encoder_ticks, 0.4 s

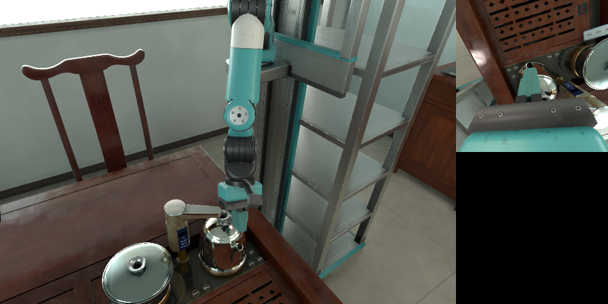R joints -47 63 93 -4 0 147, 600 326 162, 23 34 -91, 97 -19 18, 0. Torso joints 838. Camera 900 713 714, -46 -68 -57, -83 56 1
1509,2768,3106,2008,2043,3722,0,838

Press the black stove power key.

1447,2806,3044,2064,2161,3606,0,838
